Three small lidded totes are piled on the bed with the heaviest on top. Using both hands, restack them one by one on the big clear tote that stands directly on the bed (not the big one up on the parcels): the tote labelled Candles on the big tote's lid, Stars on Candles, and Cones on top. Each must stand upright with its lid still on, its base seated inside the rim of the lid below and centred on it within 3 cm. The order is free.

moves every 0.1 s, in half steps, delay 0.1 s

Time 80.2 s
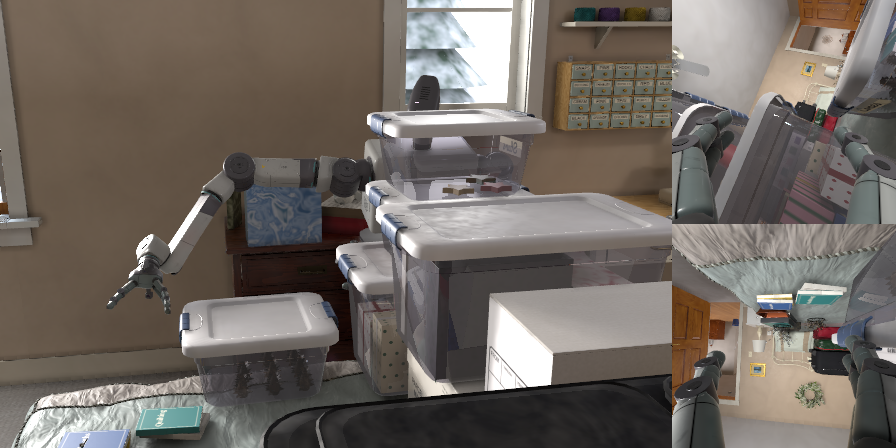C516 R364687690506538408599507510126t500425645i512574647m488574646e419617805 L507678748476461411473591468112t500565646i512436647m488436647e613688781

R501538504e504542482 L501540502e498564494
R503538503e506542482 L501540504e499570498
R503534503e506540482 L503536503e499572498
R502530501e506538482 L502532501e498570494
R501524504498500501500e506534484 L502524501498500499500e497562488
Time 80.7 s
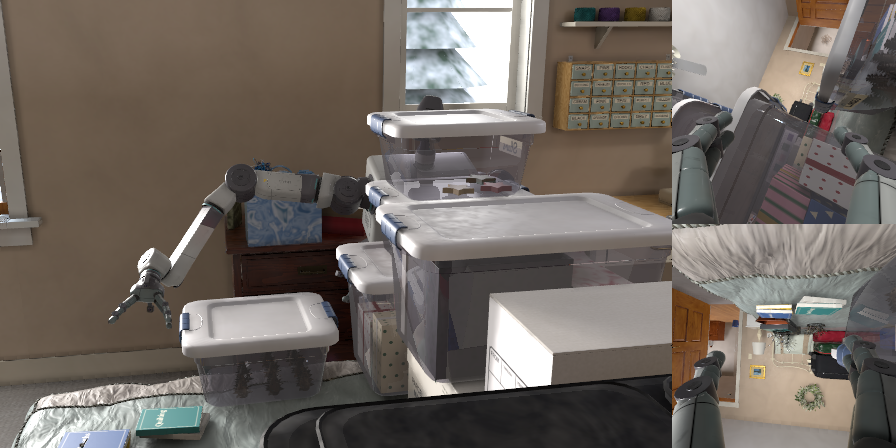C516 R364697690506538408599507510126t500425645i512574647m488574646e421625802 L507688748476461411473591468112t500565646i512436647m488436647e613706780

R501516504e505528486 L501518502e497544488
R503506503e503520489 L501510504e496526493
hold
hold
hold
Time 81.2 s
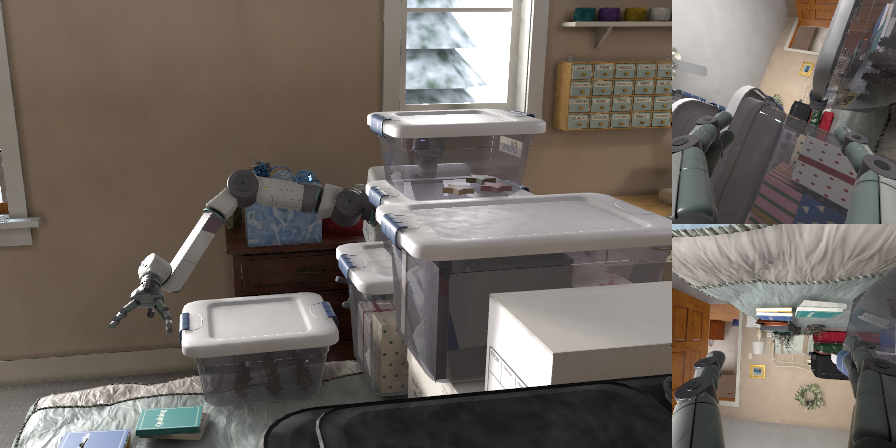C516 R364699690506537407599508509126t500425645i512574647m488574646e422628802 L507691748476460411474591467112t500565646i512436647m488436647e613712778

R502502501500500500500
hold
hold
L502498501e500506506
Le501514518
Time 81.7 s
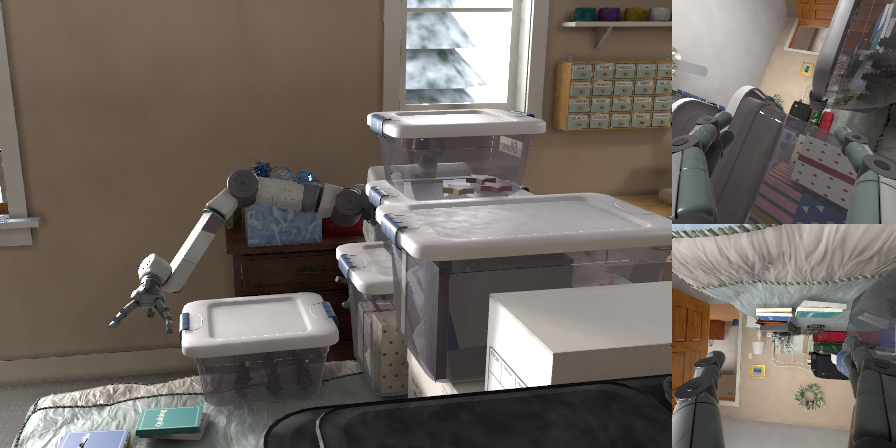C516 R364699690506537407599508510126t500425645i512574647m488574646e422628802 L507691748476461411474591467112t500565646i512436647m488436647e613712778

hold
hold
hold
hold
R506504492496498499500 L494498493501498489500
R511508480491494498500 L486496487505496478500
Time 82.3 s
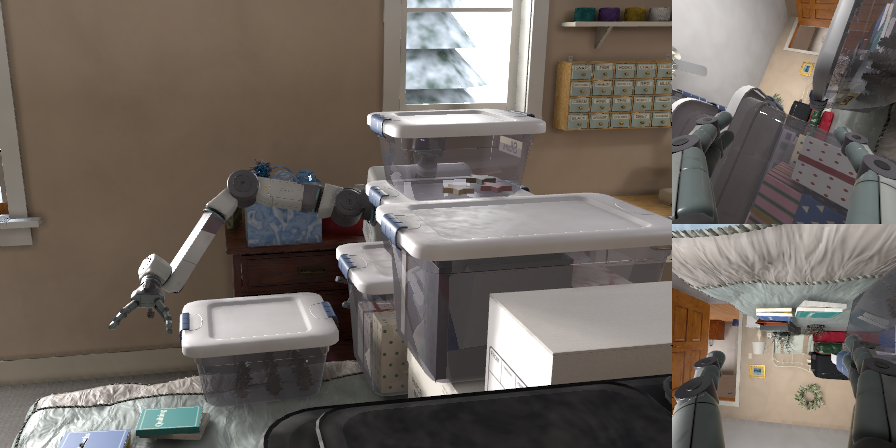C516 R364699690506536407599508510126t500425645i512574647m488574646e422629801 L507691748476461411474591467112t500565646i512436647m488436647e613714780

R519516468489492497500 L478494479509496471500
R521518461486490495500 L475492476513498470500
R527520454484488494500 L469492469517502469500
R530522447481486492500 L463492462522506472500
R535522443480486493500 L460492459523512477500
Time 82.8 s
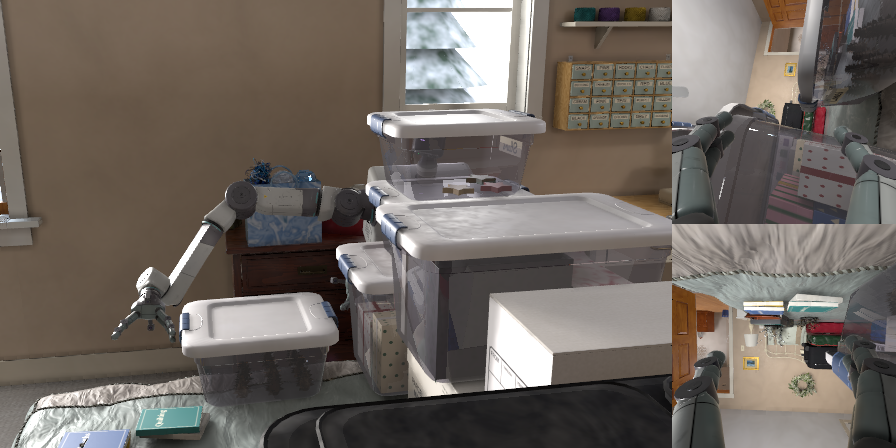C516 R369704680516525405598505517126t500425645i512574647m488574646e421641792 L500691741469477408499597476112t500565646i512436647m488436647e610713780

R537522443478488493500 L460492457523520486500
R540518440477488491500 L461494454515524496500
R542514439479488491500 L463496454508524506500
R529508461486492493500 L475500469503516505500
hold
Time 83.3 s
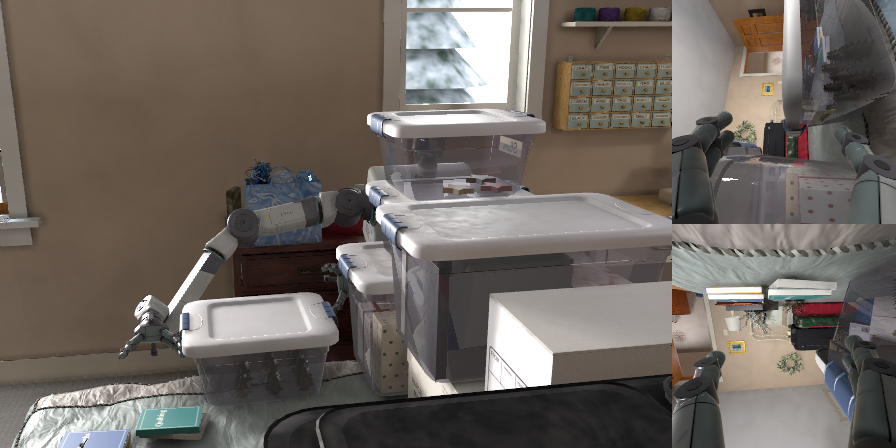C516 R379710665528507404596502528126t500425645i512574647m488574646e425660778 L490690729453492412502599490112t500565646i512436647m488436647e610710776

R503492503
hold
L502498501
R502498501
L502498499
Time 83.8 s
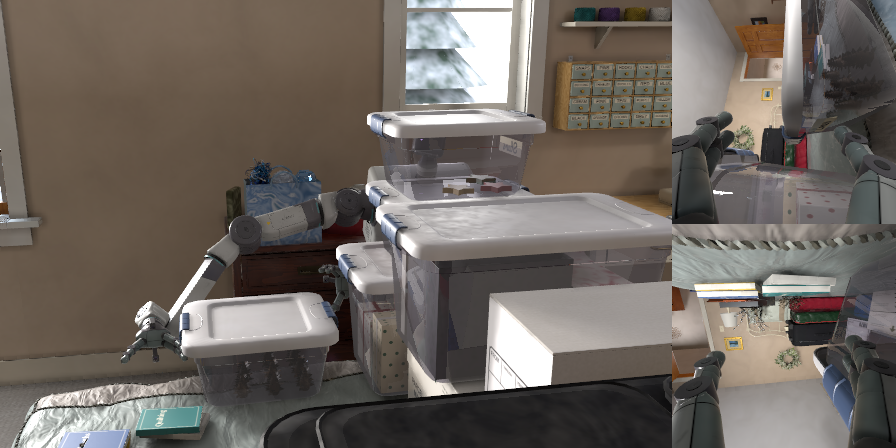C516 R379710664528505404596502528126t500425645i512574647m488574646e426660778 L489690729452492413502599490112t500565646i512436647m488436647e611710776

L501500498
hold
hold
hold
R513498488495498497500 L496500491494506510500t500497500i500503500m500503500e502490485
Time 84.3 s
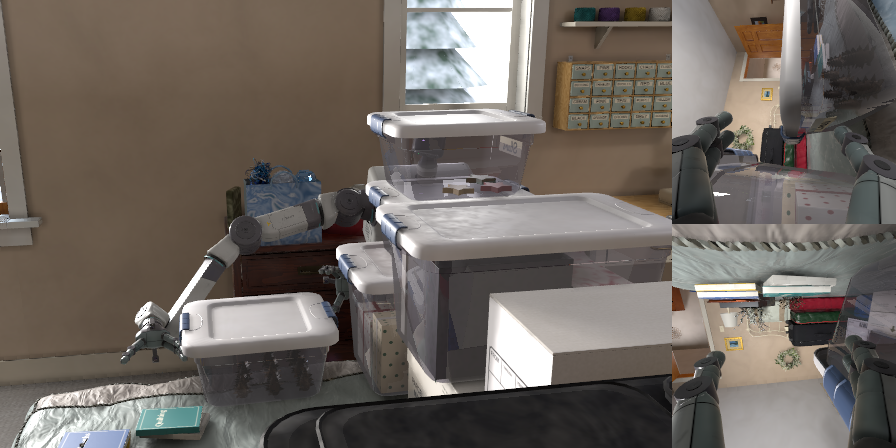C516 R379710664528505404596502528126t500425645i512574647m488574646e426660778 L489691728452492413502599490112t500565646i512436647m488436647e611710776

R524500473493496496500 L491504480490510519500t500492500i500509500m500508500e505484478
R533502458495496495500 L489506466492508517500t500489500i500512500m500511500e500482477
R533494454495498497500 L487502460494506510500t500491500i500512500m500511500
R532490457 L489496457497502505500t500494500i500512500m500512500
R529490461 L493496458t500496500i500512500m500512500
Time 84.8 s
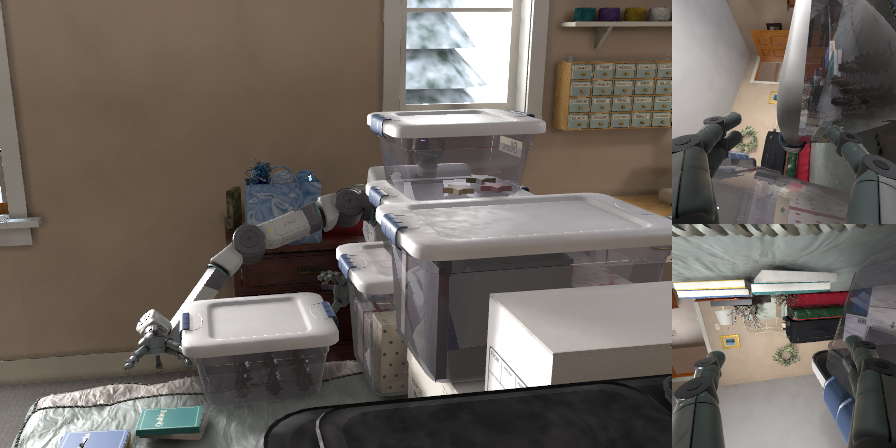C516 R385710655531500405595500531126t500425645i512574647m488574646e430667771 L486692721448482416491598485088t500554646i512449647m488448647e610706771

R524488473 L495494466t500495500i500512500m500512500
R519486485 L497498474t500493500i500512500m500512500
R511486495 L497498488t500491500i500512500m500512500
R506488500 L497496497t500491500i500512500m500512500
R505488503 L496494501t500491500i500512500m500512500
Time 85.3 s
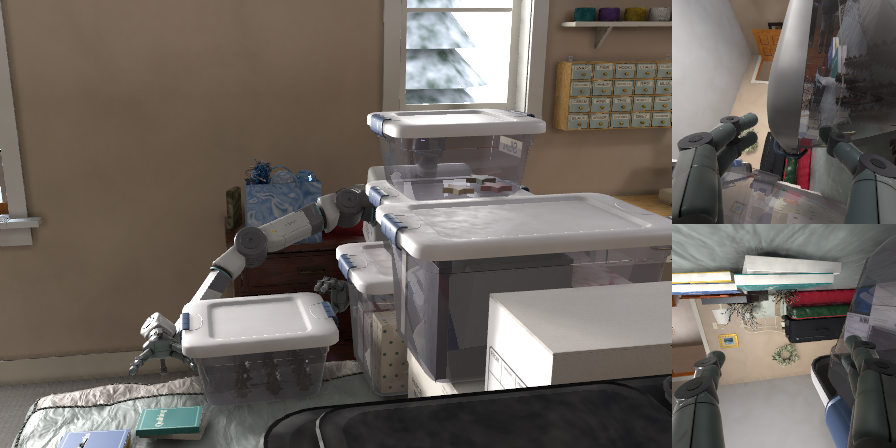C516 R389709649531500405595500531126t500425645i512574647m488573647e431667770 L485692714449482416491598485061t500546646i512467647m488466647e609704770

L497494503t500489500i500512500m500512500
R503492505 L497496503t500488500i500512500m500513500
Rm500503499 Lt500488500i500512500m500513500
Lt500487500i500506500m500506500
R505494503 L499496502t500487499i500499499m500500499
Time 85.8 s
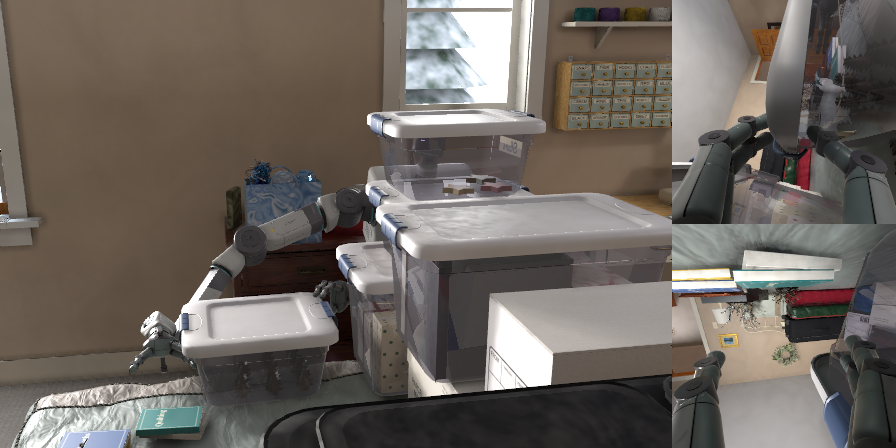C516 R389708649531500405595500531126t500425645i512574647m488572647e430666770 L485692714449482416491598485032t500531646i512482648m488482648e609704770

R505492503m500504499 Lt500486499
Rm500505498 Lt500495499i500504499m500504499
Lt500495498i500510498m500510498
Lt500488494i500517495m500517495
Rm500506498 Lt500479490i500523491m500523491
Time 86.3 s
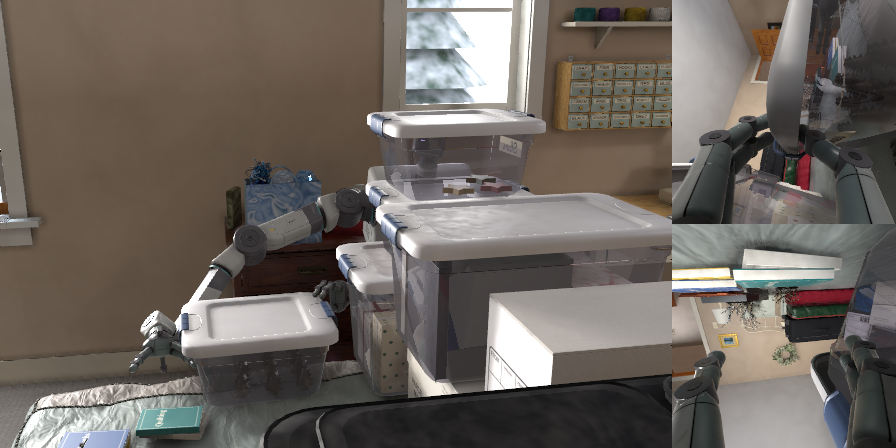C516 R389707649531500405595500531126t500425646i512574647m488572648e430666770 L484691714449482416491598485017t500518645i512484647m488484647e608704770

Rm500507497 Lt500480490i500522490m500522490
Lt500479490i500523490m500523490
Rm500507497 Le496508509
Le496520524
Rm500508497 Le494524531
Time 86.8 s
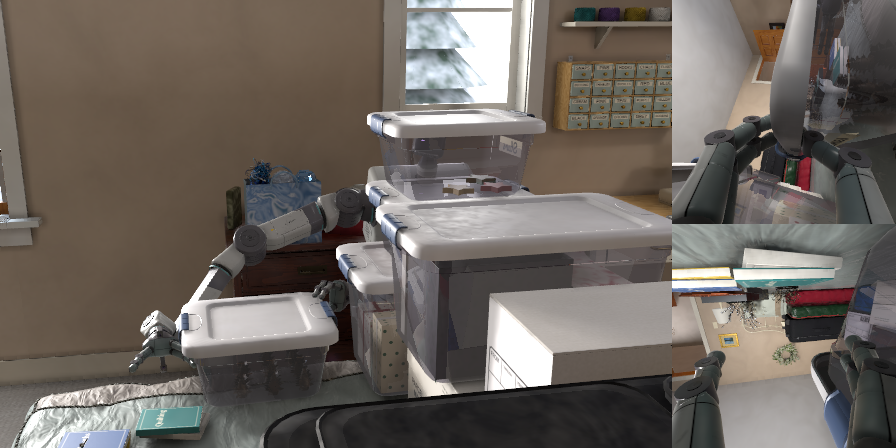C516 R389707649530500405595500530126t500425646i512574647m488572647e430666770 L484691713449481416490598484012t500516643i512486646m488486647e608706772

hold
Rm500508496
Rm500508496
Rm500509496
Rm500509496
hold
R505490505m500509496 L501496502
R505482505m500510496 L501488502
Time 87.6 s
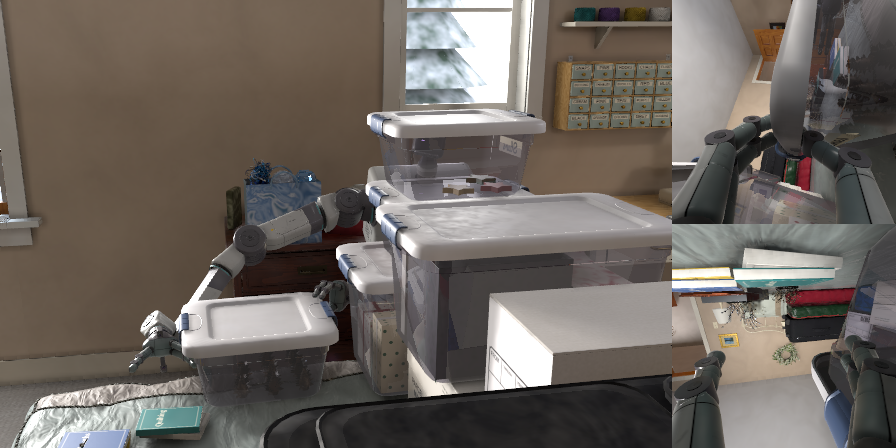C516 R389707649530500405595500530126t500425646i512574647m488573647e430666770 L484691714449481416490598484012t500516643i512486646m488486647e608707774

R505468505 L501474504
R505456505 L501458502
R504450514m500510495 L502456508500502500500
R503458526499502498500m500510495 L504464515499504498500
R499472544499504498500 L504476524499506498500
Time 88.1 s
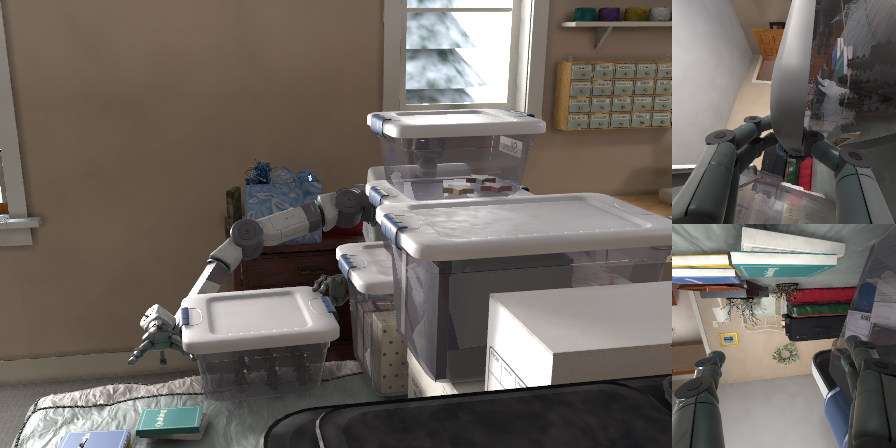C516 R389701649530500405595501530126t500425646i512574647m488573647e426658776 L484685714448482416490598485012t500517643i512487646m488487646e608708774

R495480561499506498500 L504482532499506498500
R489486577499508498500 L505490542499510498500
R486486588499510498500m500511495 L506492546499512498500
R486490588499510498500 L507494542500512500500
R487492584499512498500 L507496533500514500500
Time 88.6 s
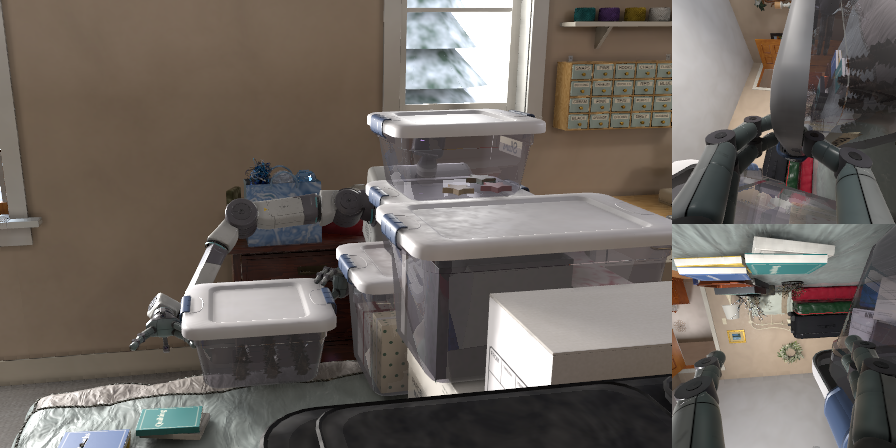C516 R385699666522500403597501522126t500425646i512574647m488574647e421643790 L486683723442482420489598486012t500517643i512487646m488487646e613710776

R490494571501510498500e496470538 L507498525499512498500
R494492555499508498500e497482530 L506498515498510499500
R497492536 L503496512498508499500t500480491m500521490
R501494520499502498500m500511495
L499494502
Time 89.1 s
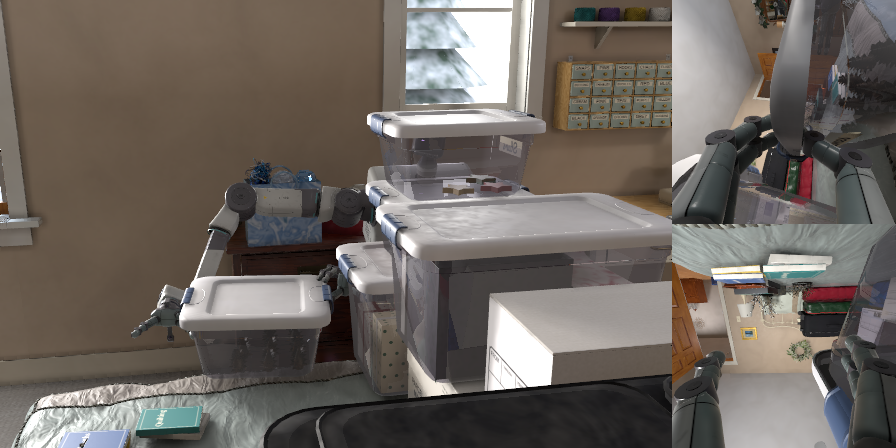C516 R382700679515500401599501515126t500425646i512574647m488573647e421637797 L487684728436482425488598486012t500517643i512487646m488487646e617711775

hold
hold
R505486503499498496500 L499490502e496488493
R505476503m500512494e500494494 L499480502e497478495
R503464505e498482494 L499468502e498462499
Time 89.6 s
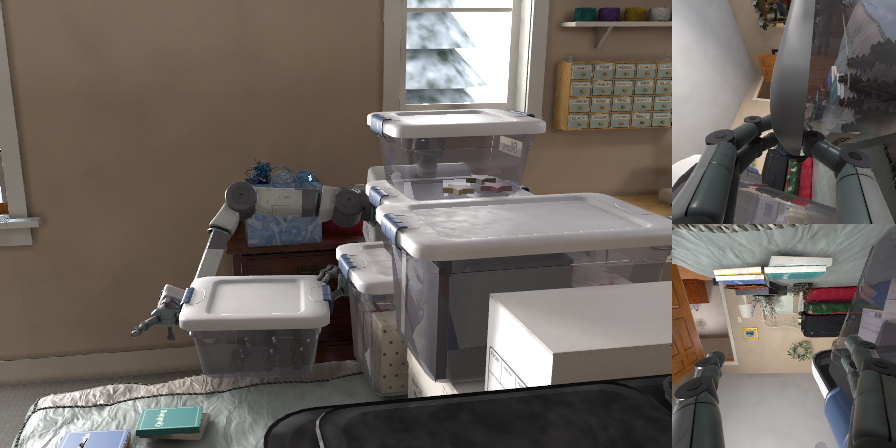C516 R382699679514500401599501514126t500425646i512574647m488573647e421636797 L487683728436482425488598486012t500517643i512487646m488487646e617710775

R503452505e497474497 L499458504e497448505
R505444505e498468499 L499452504498500499500e500436506
R505440505498500499500e496464501 L499446504e498432509
R505434503e497462505 L499440502e498430509
R505436503m500512494e497464505 L498440501499502498500e496430507
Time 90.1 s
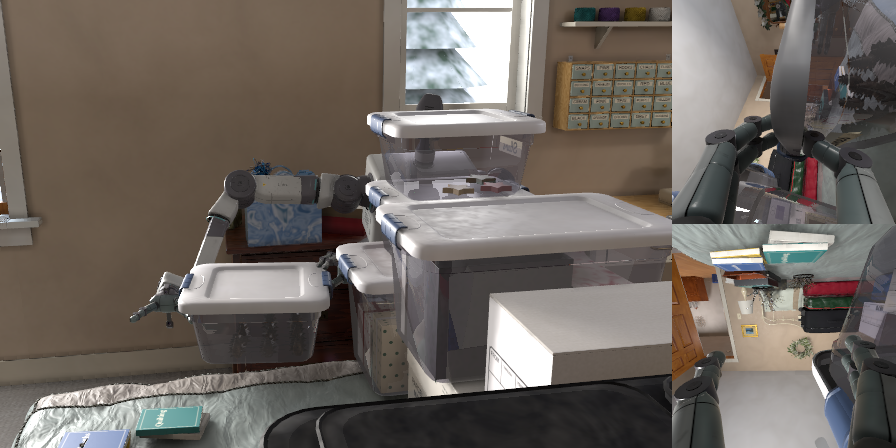C516 R382686680514499401599502514126t500425646i512574647m488574647e420625799 L487671729436481425488598485012t500517643i512487646m488487646e618695777

R505444503499498496500e499470502 L498446501e498434507
R505450503e498472501 L500452500e498436507
R505452503m500513494e498474501 L500456500e496438507
R505450503e499472502 L500454500e496438507
R505448503e499472502 L499452502e494436508
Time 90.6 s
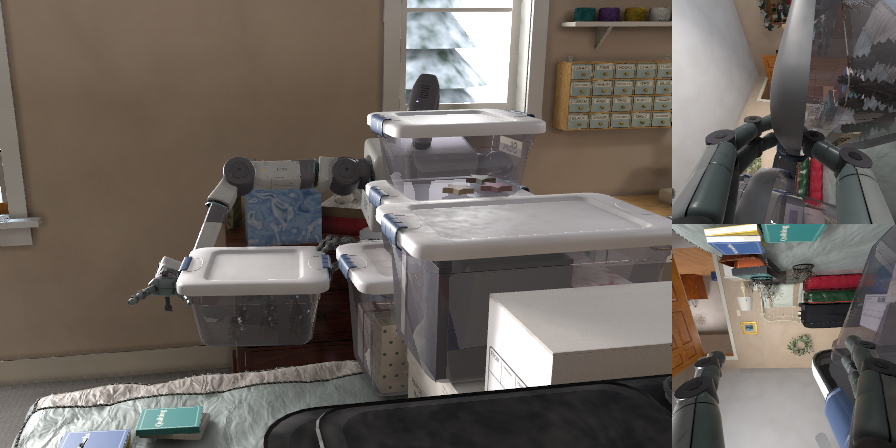C516 R382675680514499401599501514126t500425646i512574647m488574646e419616801 L487659728436481426488598485012t500517643i512487646m488487646e618679779

R507448502e499470502 L499450502e494436508
R507452504m500512495e501472502 L499454502e494438508
R505450503e501474502 L500456500e494438508
R507450502e501474502 L500454500e494438508
R505446503e501470504 L500450500e494438508
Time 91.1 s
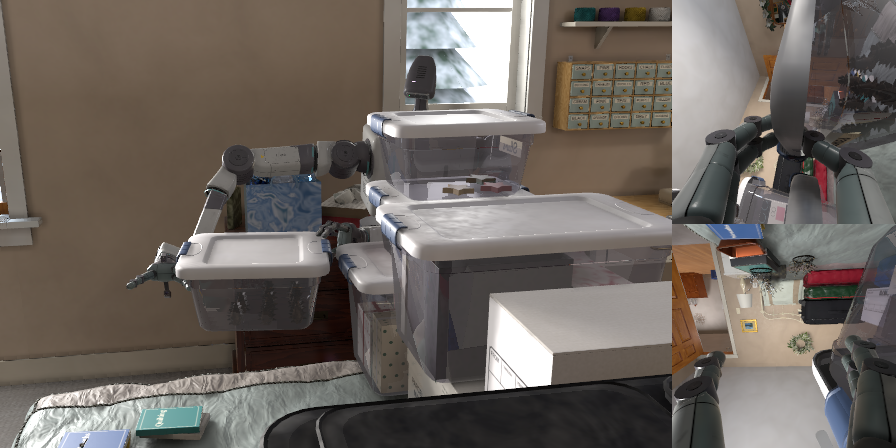C516 R382664680514499401599501514126t500425646i512574647m488574647e419607803 L487648729436481426488598485012t500517643i512487646m488487646e618664782

R505448505e501472502 L500452500e492438508
R505446505501498498500e501470504 L501450502e492438508
R505446503e501472502 L499452502e491438506
R505446503m500513493e502472501 L498450501e491438506
R507450502e502474499 L500452500e491440506
